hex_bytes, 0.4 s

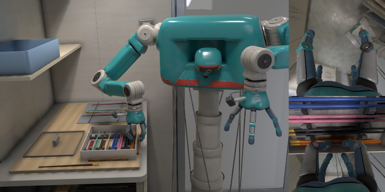R -56 556 1209, 0 100 1, 73 -1 69, 38, tips 0 -26 123, 25 0 123, 0 25 123, -25 0 123. L 305 377 837, 0 100 0, -94 0 35, 126, tips 0 73 123, 73 0 123, 0 -73 123, -73 0 123. Base. Camera 1387, -1 29 96, 100 4 0

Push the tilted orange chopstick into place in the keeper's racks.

80280181B800800800B33800800800800800800800800800800800800800800800800800800000800800800800800800800800800800800800800800800
